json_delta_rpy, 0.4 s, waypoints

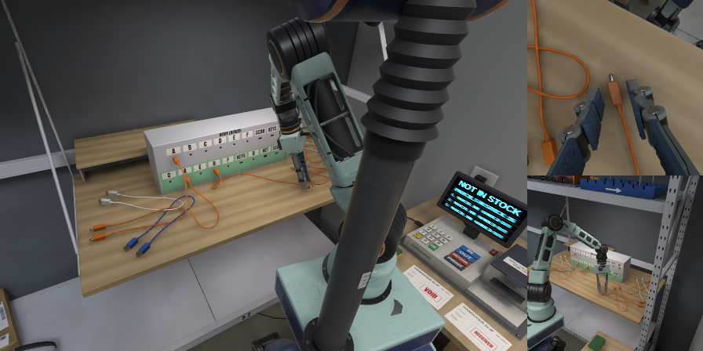R 430 -71 31, -21 -28 -94, -81 58 0, 30. Camera -280 349 583, 78 -29 -56, -33 -94 4

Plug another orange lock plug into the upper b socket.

{"arm": {"position": {"x": 0.2, "y": 0.7, "z": -9.0}, "rotation": {"roll": 0.1, "pitch": -0.3, "yaw": 0.1}}}
